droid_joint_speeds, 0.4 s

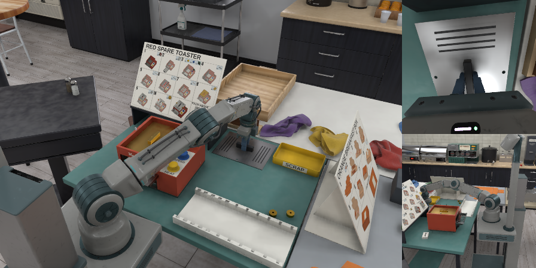R joints 29 72 32 41 -31 73 -93, 730 -229 18, -1 1 -100, 100 -10 -1, 18. Torso joints 440. Base. Camera -419 -523 913, 75 33 -58, 41 -91 0

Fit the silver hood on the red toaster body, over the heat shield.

[0.02, -0.07, 0.00, 0.06, 0.01, 0.01, 0.02, 0.92, 0.000, 0.000, 0.000, 0.000]
